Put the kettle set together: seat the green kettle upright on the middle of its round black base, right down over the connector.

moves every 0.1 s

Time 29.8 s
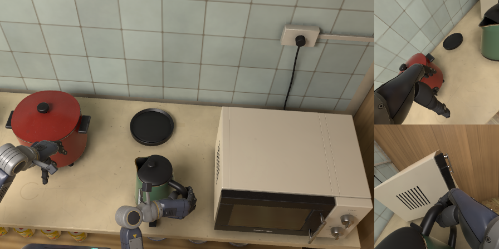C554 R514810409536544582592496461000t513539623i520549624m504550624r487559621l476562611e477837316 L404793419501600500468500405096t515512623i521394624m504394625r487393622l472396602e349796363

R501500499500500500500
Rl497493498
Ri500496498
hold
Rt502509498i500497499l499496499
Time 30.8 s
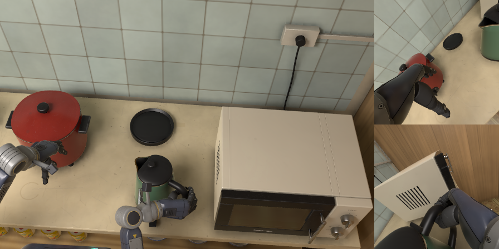C554 R514811408537544582592496461002t513536624i521552624m504554624r487563621l476565610e477837316 L404793419501600500468500405096t515512623i521394624m504394625r487393622l472396602e349796363

R501499499t501485500i500516501m500513501r500508500l498511499
Rt501484500i500518501m500518501r500513501
Rt501489501i500515501l498506499
Rr500504500l498503500
Rt501499500m500503500r500499500
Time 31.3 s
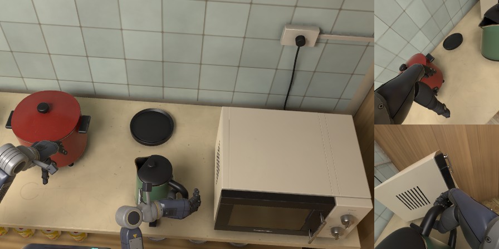C554 R514810408536544582592496461037t514521625i521573625m504573625r487575621l473576610e477837316 L404793419501600500468500405096t515512623i521394624m504394625r487393622l472396602e349796363

Rl499501500
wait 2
R500500498
R498502496501500502500
R497503495502500504500
R499502496
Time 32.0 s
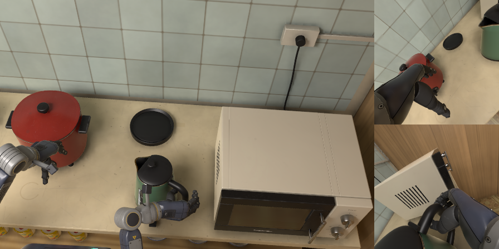C554 R512811407535544583592500461037t515521624i521573625m504573625r487574622l473576609e477838315 L404793419501600500468500405096t515512623i521394624m504394625r487393622l472396602e349796363

hold
hold
Rt500504500i500495500m500496500r500495500l500496500
hold
Rt500504500i500495500m500496500r500495500l500496500
Rt500503500i500495500m500496500r500495500l500495500
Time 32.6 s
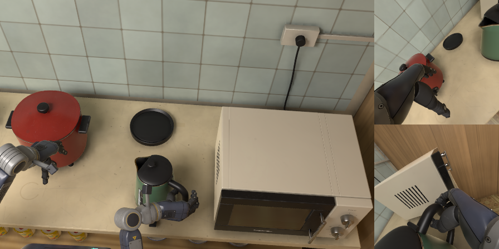C554 R512811407535544583592500461029t515524624i521568625m504569625r487569622l473572609e477838315 L404793419501600500468500405096t515512623i521394624m504394625r487393622l472396602e349796363

Rt500503500i500495500m500496500r500495500l500495500
Rt500503500i500494500m500496500r500495500l500495500
Rt500504500i500494500m500496500r500499500l500495500
Rt500504500i500494500m500496500l500495500
Rt500504500i500494500m500496500r500501500l500495500
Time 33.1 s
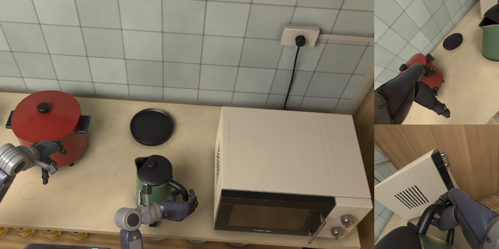C554 R513811407535544583592500461017t515529624i521559626m504563625r487565622l472564609e478838315 L404793419501600500468500405096t515512623i521394624m504394625r487393622l472396602e349796363

Rt500504500i500494500m500496500l500499500
Rt500504500i500494499m500496500
Rt500504500i500495499m500495500
Rt500504500i500499500m500495500
Rt500504500m500495500
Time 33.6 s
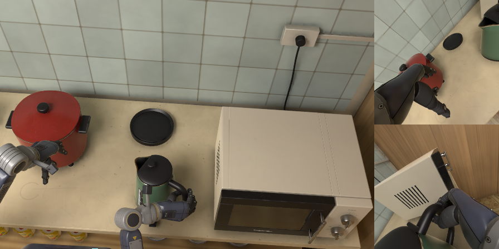C554 R513811407535544583592500461005t515535624i521553626m504557625r487566622l472563610e478838315 L404793419501600500468500405096t515512623i521394624m504394625r487393622l472396602e349796363

Rt500504500m500495500
Rt499502500m500496500
Rt501513495i499490496m500498498r500497499l500498499
Rt503526488i498483492m501495496r500496499l500497499
R500499499501500501500t505533482i498479490m501492495r501494498
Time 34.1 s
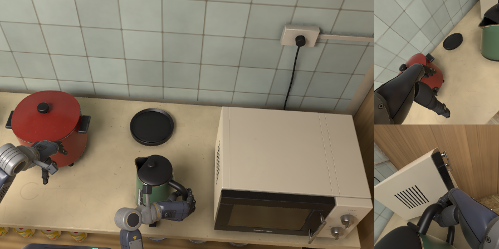C554 R513811407535544583592500461000t515541623i519551625m504552624r487565622l472563609e477838315 L404793419501600500468500405096t515512623i521394624m504394625r487393622l472396602e349796363

R500498498502500503500t505530484l501497500
R500497498503500505500m500495497
R501495498505500507500t505528485l502495499
R500493498506500508500
R500492498506500508500i498484492m500496498
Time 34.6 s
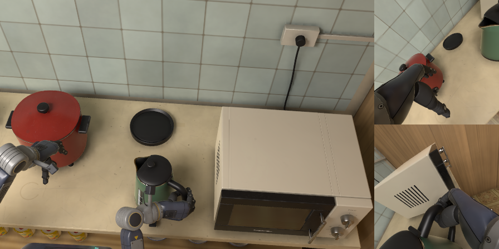C554 R512811408531543585592509462000t513540622i521548624m505550623r488565621l472566609e476837315 L404793419501600500468500405096t515512623i521394624m504394625r487393622l472396602e349796363

R501492498506500509500t508531484i498486493l501494499
R502490497506500509500i498488494r500494498
R501487497505500508500
R501480498504500507500t512531484i497492496l500491499
R500474498t514531485i496496498l499491499
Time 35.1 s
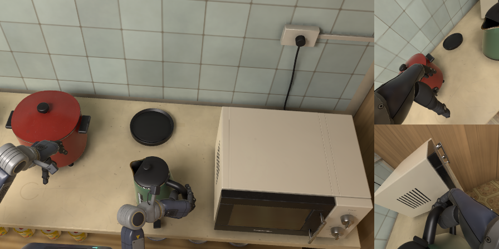C554 R512807408528540587591519462000t509540622i523544622m504551624r489569622l474573609e472835318 L404793419501600500468500405096t515512623i521394624m504394625r487393622l472396602e349795363

R499472497503500506500
R500476496t517530485i500491496l498491499
R500486497t518530485l497491499
R501494498
Rt517530485i497493497r499490497l497491500
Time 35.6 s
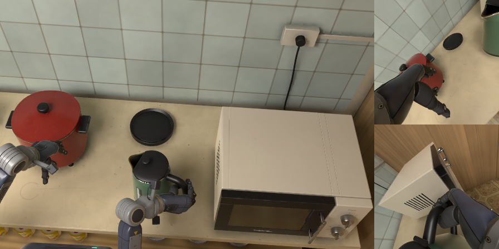C554 R512797407528539588590521462000t509541622i523545623m504551624r488569622l474574609e467831323 L404793419501600500468500405096t515512623i521394624m504394625r487393622l472396602e349795363

Rt518530484l496490500
R500497499t519530484i497492496
R500498506501498505500i499490495
R500498515500497505500t520530484m500493496r500491497
R501498523500496505500l496491500e487488517
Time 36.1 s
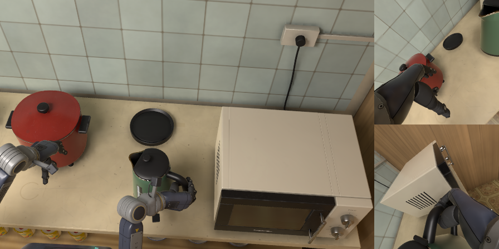C554 R512797410526539588591521464000t509541621i519547623m504551624r487569622l472573609e466830325 L404793419501600500468500405096t515512623i521394624m504394625r487393622l472396602e349796363

R501498530500495505500i500491496m501494497e487486521
R501499536499494505500e489484525
R501498541499493505500e490481529
R500498544500493506500l496490499e492480531
R498497546500494506500e494479532
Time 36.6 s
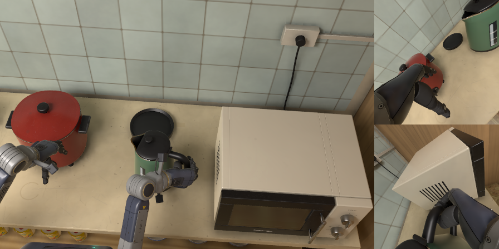C554 R513799434515543589594521474000t510541622i520547624m505551624r487569622l472573609e463823338 L404793419501600500468500405096t515512623i521394624m504394625r487393622l472396602e349795363

R496495546501494505500m500494497e497478532
R496495546501494505500e499478531
R496495546501494505500t519530484e501477531
R495494546502494505500e504475531
R495494545502494505500e507474530
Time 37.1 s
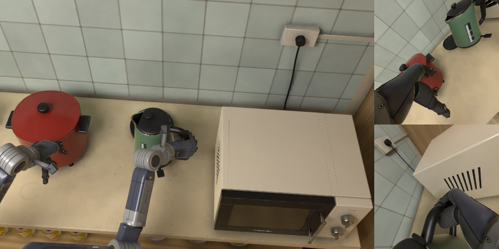C554 R512799461505544590597520485000t511541622i520547624m505551623r487568622l471572609e465812354 L404793419501600500468500405096t515512623i521394624m504394625r487393622l472396602e349796363

R495494544501495505500e509472531
R495495543501495505500l496491500e512471531
R495496542501495505500i500492496e515471529
R496496540501495506500e517469528
R496496537501495506500l495490499e520469527
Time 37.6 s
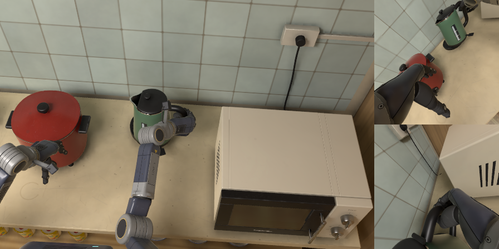C554 R509800487496544590598521494000t511541622i521546623m505551623r487569622l472572609e473799369 L404793419501600500468500405096t515512623i521394624m504394625r487393622l472396602e349796363

R496495530501496505500i498493497r500491497e521470525
R497495524500497505500e521470520
R498494517500497505500e518473516
R500494510r500492497e514478512
Rl496490499e507486507
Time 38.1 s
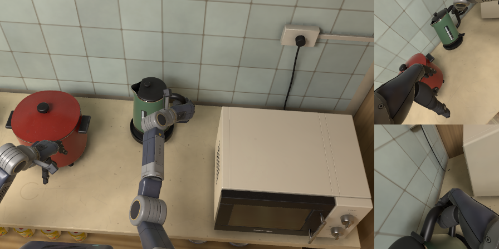C554 R508801501491544589598520500000t511541622i520548624m505550623r487568621l471571609e483788377 L404793419501600500468500405096t515512623i521394624m504394625r487393622l472396602e349796363

R501493498
hold
R501495497500500507500
hold
R501495497500500507500
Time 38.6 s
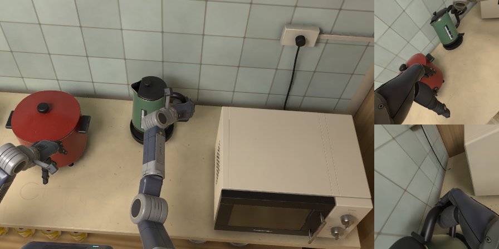C554 R508801501490544590598522500000t511541622i520548624m505550623r487568621l470571609e483787378 L404793419501600500468500405096t515512623i521394624m504394625r487393622l472396602e349796363

R501495496
Rr500493497
Ri500492497
hold
hold
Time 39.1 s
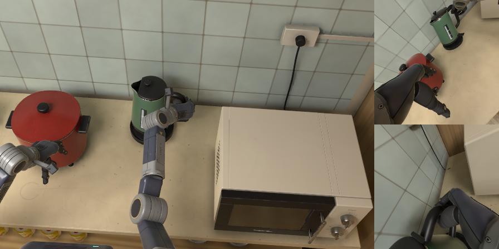C554 R508801501490543589597523500000t512541622i520548624m505550623r487568621l471571609e483787378 L404793419501600500468500405096t515512623i521394624m504394625r487393622l472396602e349796363

R501495496499500506500
R501494495r500494498
hold
hold
hold
